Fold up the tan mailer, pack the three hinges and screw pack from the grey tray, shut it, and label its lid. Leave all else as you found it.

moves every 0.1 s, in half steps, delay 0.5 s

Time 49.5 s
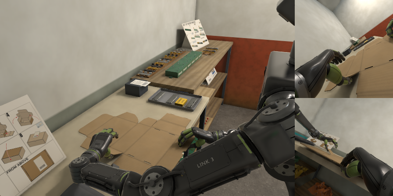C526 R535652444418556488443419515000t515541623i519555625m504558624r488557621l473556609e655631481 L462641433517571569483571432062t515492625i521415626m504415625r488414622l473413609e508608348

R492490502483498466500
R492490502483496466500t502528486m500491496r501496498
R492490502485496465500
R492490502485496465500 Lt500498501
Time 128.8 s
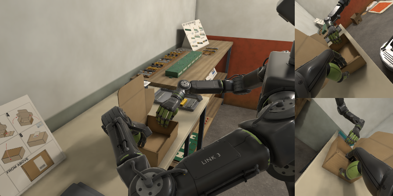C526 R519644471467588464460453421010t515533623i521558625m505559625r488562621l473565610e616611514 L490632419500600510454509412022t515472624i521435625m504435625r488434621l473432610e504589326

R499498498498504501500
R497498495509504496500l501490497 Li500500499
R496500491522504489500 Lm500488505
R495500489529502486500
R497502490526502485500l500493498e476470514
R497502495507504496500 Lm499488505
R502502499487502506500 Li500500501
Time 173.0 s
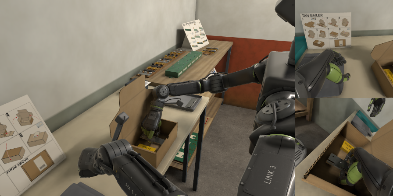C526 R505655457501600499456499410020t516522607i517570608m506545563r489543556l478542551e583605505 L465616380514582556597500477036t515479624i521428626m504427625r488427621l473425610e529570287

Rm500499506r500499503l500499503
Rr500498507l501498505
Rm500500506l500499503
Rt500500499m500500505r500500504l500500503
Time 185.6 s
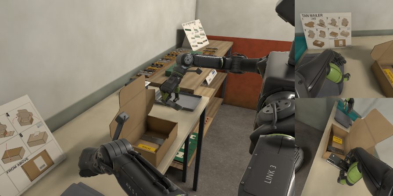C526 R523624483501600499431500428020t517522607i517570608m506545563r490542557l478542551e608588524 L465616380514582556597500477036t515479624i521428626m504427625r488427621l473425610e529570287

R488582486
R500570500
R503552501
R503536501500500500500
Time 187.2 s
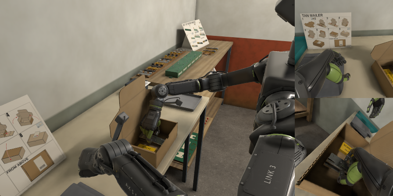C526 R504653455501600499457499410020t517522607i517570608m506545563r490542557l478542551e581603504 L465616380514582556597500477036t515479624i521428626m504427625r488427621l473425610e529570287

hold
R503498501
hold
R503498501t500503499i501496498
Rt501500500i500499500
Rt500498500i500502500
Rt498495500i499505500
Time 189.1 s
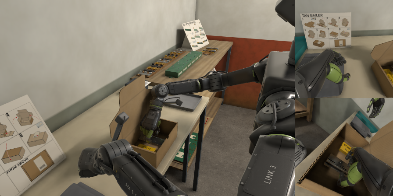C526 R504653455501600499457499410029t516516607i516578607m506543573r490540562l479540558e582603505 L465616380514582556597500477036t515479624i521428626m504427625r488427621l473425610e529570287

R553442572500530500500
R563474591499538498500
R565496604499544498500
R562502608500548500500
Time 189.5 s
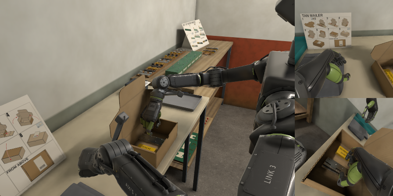C526 R505640456501600499457499410028t516517607i516577607m506543574r490540565l478540559e582597508 L465616380514582556597500477036t515479624i521428626m504427625r488427621l473425610e529570287

R546506611502548499500e596474531
R521512615499546498500e567478518
R501518620499548498500
R488520620502546499500
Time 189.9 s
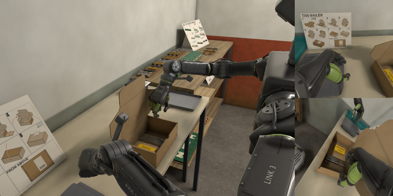C526 R513628467500600499443499418028t516517607i516577607m506543574r490540566l478540559e596591519 L465616380514582556597500477036t515479624i521428626m504427625r488427621l473425610e529570287

R483522620502546499500
R483522618500546500500
R483522618501546502500
R481522619503546501500
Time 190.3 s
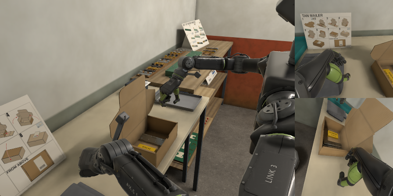C526 R524629494501600499415500447028t516517607i516577607m506543574r490540566l478540559e616587525 L465616380514582556597500477036t515479624i521428626m504427625r488427621l473425610e529570287

R481522619502546499500
R481520619502546499500
R481520614503544501500
R482520612503544501500
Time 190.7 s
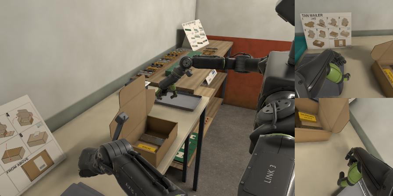C526 R521635520501600498402501480028t516517607i516577607m506543574r490540566l478540559e619587526 L465616380514582556597500477036t515479624i521428626m504427625r488427621l473425610e529570287

R484518597503538501500
R485512574503530501500
R492506546502520499500
hold
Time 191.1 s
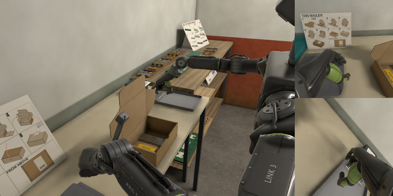C526 R517639543501600498401502510028t516517607i516577607m506543574r490540566l478540559e613588524 L465616380514582556597500477036t515479624i521428626m504427625r488427621l473425610e529570287

R498498501
hold
hold
R508502494500502500500t500494507i499509512
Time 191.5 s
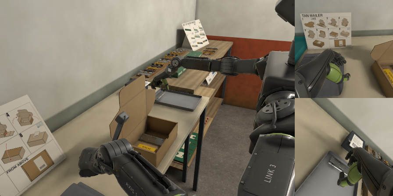C526 R513644568501600498409501542028t516517607i516577607m506543574r490540566l478540559e600589521 L465616380514582556597500477036t515479624i521428626m504427625r488427621l473425610e529570287

R517506489499506498500t500490514i499510516
R522508489498508496500t501490514i500507512e522496509 L502498499
R520506490498506496500t499494508i500503505
R512506492
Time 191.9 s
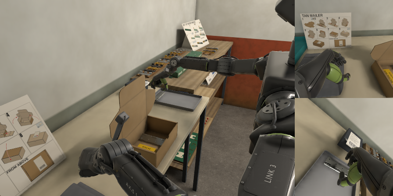C526 R513645571501600499411502545028t516517607i516577607m506543574r490540566l478540559e597588520 L465616380514582556597500477036t515479624i521428626m504427625r488427621l473425610e529570287

R506508495499502498500
R502510499t500499500
R502510499
R502508499
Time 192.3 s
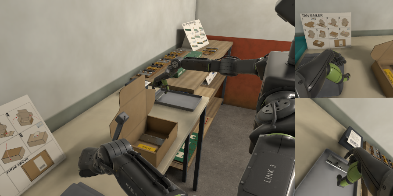C526 R515646569502600498412503548043t516507620i515588623m506543574r490540566l478540559e601588522 L465616380514582556597500477036t515479624i521428626m504427625r488427621l473425610e529570287

R502506499
R502508499
R504508498
R511504495
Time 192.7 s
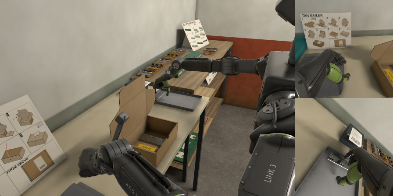C526 R517648568504600498413505550046t515505623i515589624m506543574r490540566l478540559e602589522 L465616380514582556597500477036t515479624i521428626m504427625r488427621l473425610e529570287

R519498493
R524498490
R525498488
R525500488
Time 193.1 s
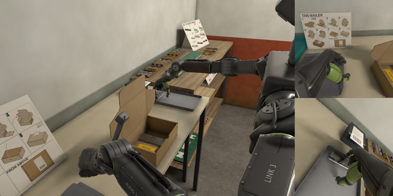C526 R517651568504600497413505550046t515505623i515589624m506543574r490540566l478540559e602590521 L465616380514582556597500477036t515479624i521428626m504427625r488427621l473425610e529570287

R524502490
R524502490
R523500488i501495500
R513490496499498498500
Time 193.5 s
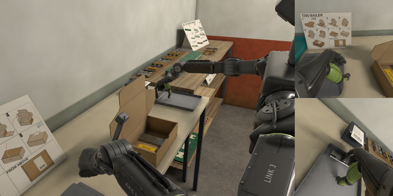C526 R519651567504600498413504550047t515505623i515590624m506543574r490540566l478540559e607590523 L465616380514582556597500477036t515479624i521428626m504427625r488427621l473425610e529570287

R497478504500496500500i501494500
R480480514502494504500i500498500
R474494520502492504500i500501500
R482500513502494504500
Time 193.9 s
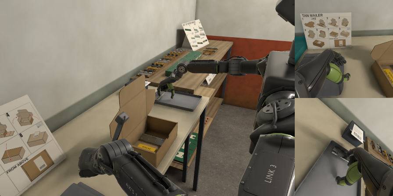C526 R524651564503600498413503550048t515505623i514593624m506543574r490540566l478540559e613590524 L465616380514582556597500477036t515479624i521428626m504427625r488427621l473425610e529570287

Ri500502500
hold
hold
hold
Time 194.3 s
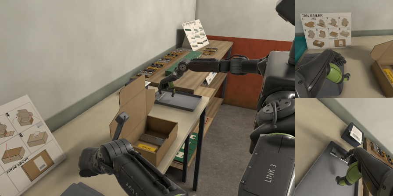C526 R524648565502600499412503547045t515505623i515587624m506543574r490540566l478540559e613589524 L465616380514582556597500477036t515479624i521428626m504427625r488427621l473425610e529570287

hold
hold
hold
hold
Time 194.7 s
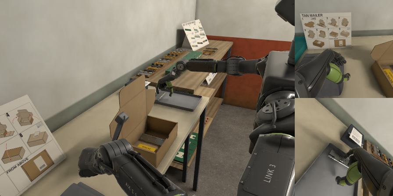C526 R521648567501600499411501545047t515505623i515589624m506543574r490540566l478540559e610590523 L465616380514582556597500477036t515479624i521428626m504427625r488427621l473425610e529570287

R501498497
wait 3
R481492507
R465486515
R461486512
R471488510500500500500
R487490504
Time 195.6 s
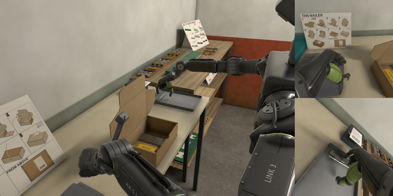C526 R521648567501600499411501545047t515505623i515589624m506543574r490540566l478540559e610590523 L465616380514582556597500477036t515479624i521428626m504427625r488427621l473425610e529570287

R498494501
hold
hold
R513506491497506495500
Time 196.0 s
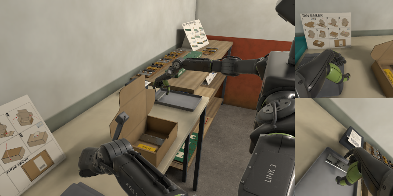C526 R515647569501600499411501545047t515505623i515589624m506543574r490540566l478540559e601589521 L465616380514582556597500477036t515479624i521428626m504427625r488427621l473425610e529570287

R525514483496510491500
R521518488496508493500
R509518496
R504522498
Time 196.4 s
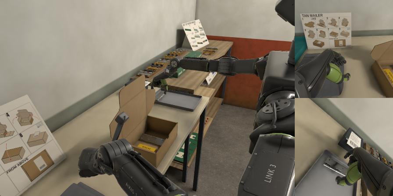C526 R513646570501600499411501545047t515505623i515589624m506543574r490540566l478540559e598588521 L465616380514582556597500477036t515479624i521428626m504427625r488427621l473425610e529570287

R501520497
R502510499
R502502499
hold
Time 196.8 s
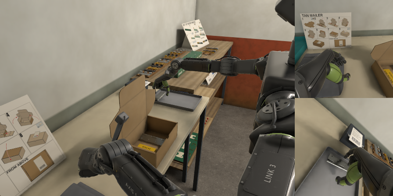C526 R516649568505600497413506549047t515505623i515589624m506543574r490540566l478540559e601589521 L465616380514582556597500477036t515479624i521428626m504427625r488427621l473425610e529570287

hold
R512502496
R524502490i500502500
R530500488
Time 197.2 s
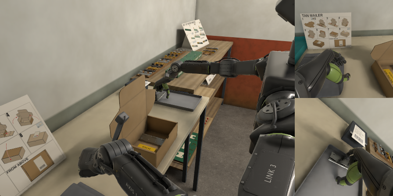C526 R516652568505600497413506550046t515505623i515588624m506543574r490540566l478540559e600591520 L465616380514582556597500477036t515479624i521428626m504427625r488427621l473425610e529570287

R531500487
R531502487i500498501e535492512
R528498488i500497501
R516486492
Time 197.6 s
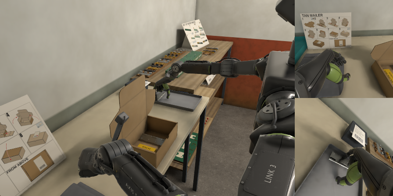C526 R518652567505600497413506550048t515505623i515591624m506543574r490540566l478540559e601591521 L465616380514582556597500477036t515479624i521428626m504427625r488427621l473425610e529570287

R502474499500498500500i500496501
R487480511503492505500
R484498517504486509500i500500499
R490506512504490507500
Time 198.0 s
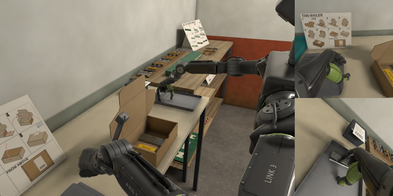C526 R523652565505600497413505550048t515505623i515593624m506543574r490540566l478540559e610590523 L465616380514582556597500477036t515479624i521428626m504427625r488427621l473425610e529570287

hold
Ri500501500
R502496499
hold
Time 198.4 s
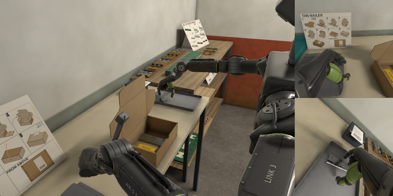C526 R523649565504600498412504547046t515505623i515589625m506543574r490540566l478540559e612589524 L465616380514582556597500477036t515479624i521428626m504427625r488427621l473425610e529570287

hold
Rt500505496i500491489
Rt501511488i501488484
Rt501512490i500493495
Rt500511496i501493501m500500498r500500498l500500499
Rt499501494i500499496m500500501r499500500l500499501
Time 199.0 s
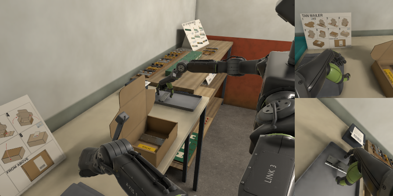C526 R522650567501600499410501544047t515504623i515590624m506543574r490540566l478540559e611590523 L465616380514582556597500477036t515479624i521428626m504427625r488427621l473425610e529570287

Rt499501498i500498497m500500499l501500500
Rt500509497i501491497m500500498r500500498l501500498
Rt500498500i500501499m500500501r501500500l501500500
Rt501504499i501495497m500500499r500500499l500500499
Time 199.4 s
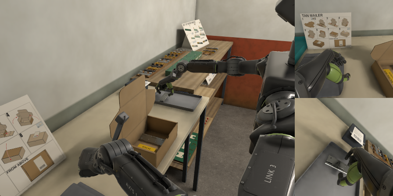C526 R522650567501600499410501544031t516515613i516578612m506543574r490540566l478540559e610590523 L465616380514582556597500477036t515479624i521428626m504427625r488427621l473425610e529570287

Rt501494497i500507497m500500502r500500502l500500502
Rt500496497l500500501
hold
hold
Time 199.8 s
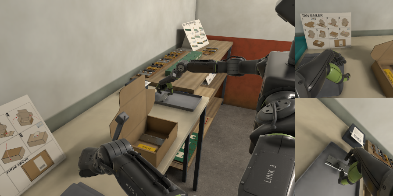C526 R522650567501600499410501544023t515520610i516574611m506544573r490540565l479539559e611590523 L465616380514582556597500477036t515479624i521428626m504427625r488427621l473425610e529570287

hold
hold
hold
hold
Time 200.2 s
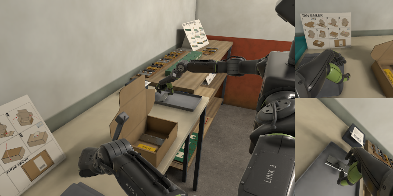C526 R522650567501600499410501544026t516518607i517576608m506543574r490540566l479539559e611590523 L465616380514582556597500477036t515479624i521428626m504427625r488427621l473425610e529570287

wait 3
R500504500500496500500
R497514504500488500500
R497520504500486500500
R498520501
R502520499
R502518499
R502514499
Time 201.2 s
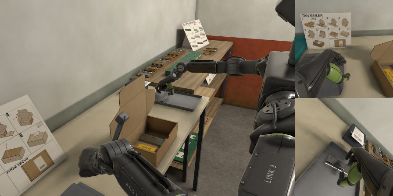C526 R521651567501600499409501541029t516517607i516578607m506543574r490540566l479539559e610590523 L465616380514582556597500477036t515479624i521428626m504427625r488427621l473425610e529570287

hold
hold
hold
Rt501500500
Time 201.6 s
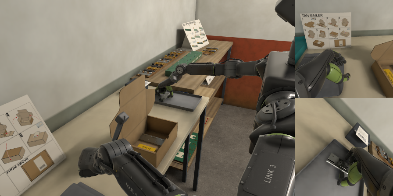C526 R521656567501600499407501537029t516517607i516578607m506543574r490540566l479539559e607592522 L465616380514582556597500477036t515479624i521428626m504427625r488427621l473425610e529570287

Rt501505500i500495501
hold
Ri500495500
Rt500498500i501495500
R506502499i501495500
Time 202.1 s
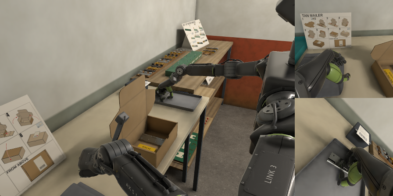C526 R521657567501600499407501537029t516517607i516578607m506543574r490540566l479539559e606593521 L465616380514582556597500477036t515479624i521428626m504427625r488427621l473425610e529570287

R506502499t500499500i500499500
Rt500503499i500499499m500500498r500500499l500500499
Ri500499499m500500497r500500497l500500497
Rt500504499i500497499m500500497
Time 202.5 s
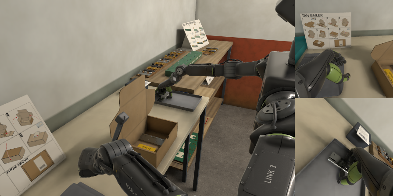C526 R520657567500600499407501537022t516521607i517573607m506543574r490540566l479539559e606593521 L465616380514582556597500477036t515479624i521428626m504427625r488427621l473425610e529570287

Ri500496500m500500497r500500497l501500497
R503496501m500500497r500500497l501501498
R503490501m500500497
R503482501r500501498l500501499
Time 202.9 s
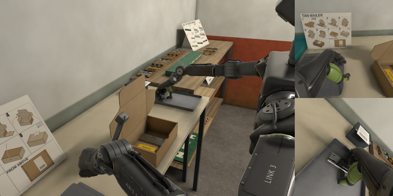C526 R521657567501600499407501537021t516521606i517570607m506543573r490540566l479539559e606593521 L465616380514582556597500477036t515479624i521428626m504427625r488427621l473425610e529570287

R502478499
R501470497t500504499i501493498m500501498r500501498l500500499
R501458497
R502448499t500506499i501492497m500500497r499501498l500501498
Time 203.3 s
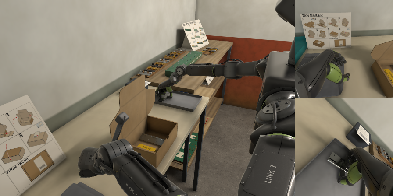C526 R521657567501600499407501537020t516522606i517570607m506544570r490540562l479539556e607593521 L465616380514582556597500477036t515479624i521428626m504427625r488427621l473425610e529570287

R502446499
R502458499t500506498m500501497r500501498l500501498
R500476500
hold
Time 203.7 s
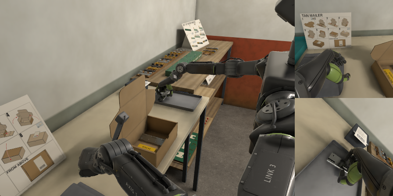C526 R521654567501600499407501537019t517522606i517570608m506544567r490541560l479540554e608592522 L465616380514582556597500477036t515479624i521428626m504427625r488427621l473425610e529570287

R501498497r499501499l500500499
hold
R505492478
R508482440
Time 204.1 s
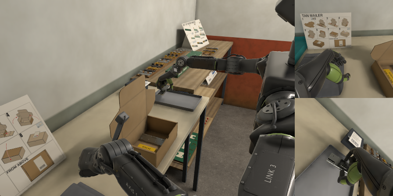C526 R521643568501600500407501537020t517522607i517570608m506545564r490542557l478542552e610588524 L465616380514582556597500477036t515479624i521428626m504427625r488427621l473425610e529570287

R512472407500502500500
R513468386e547482510
R514468379499502498500
R511466378497502499500
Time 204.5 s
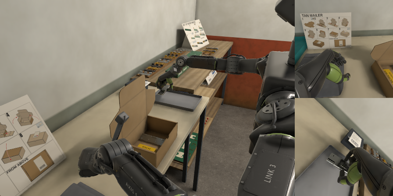C526 R521643567501600499407501537020t517522607i517570608m506545563r489543556l478542551e610588524 L465616380514582556597500477036t515479624i521428626m504427625r488427621l473425610e529570287

R511468378497502499500
R513468378499502498500
R515468377499502498500
R512468376499502498500
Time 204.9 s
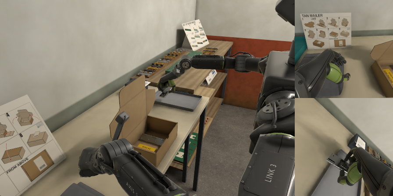C526 R523639550501600500407501538020t517522607i517570608m506545563r489543556l478542551e620586526 L465616380514582556597500477036t515479624i521428626m504427625r488427621l473425610e529570287

R508470377499502498500
R503470376500502500500e443512493
R490476380500502500500e418516483
R468482382499502498500e395522472
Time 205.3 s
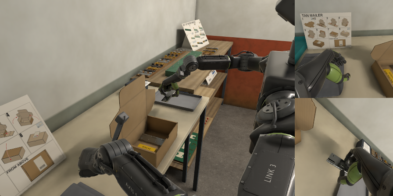C526 R525631520501600499408501540020t517522607i517570608m506545563r489543556l478542551e624585526 L465616380514582556597500477036t515479624i521428626m504427625r488427621l473425610e529570287

R450490386e380524457
R440496392499502498500e379522444
R436498393e385518434
R437498395e392510426
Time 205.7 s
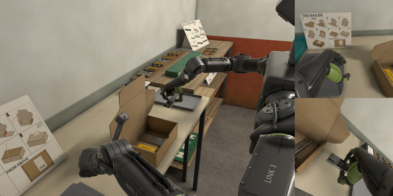C526 R526625494500600500409500542020t517522607i517570608m506545563r489543556l478542551e616587525 L465616380514582556597500477036t515479624i521428626m504427625r488427621l473425610e529570287

R439510403e409510425
R443530417e430516427
R455552440e458524443
R475572468t499506498i502492496r500500499e487534464
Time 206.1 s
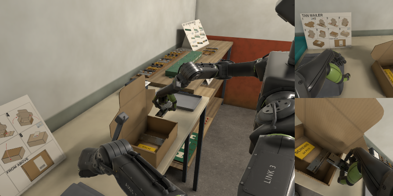C526 R515624470501600499410502543020t517522607i517570608m506545563r489543556l478542551e592592517 L465616380514582556597500477036t515479624i521428626m504427625r488427621l473425610e529570287

R490574489e505534482
R500558500499502503500e510526493
R504542503
R504532503
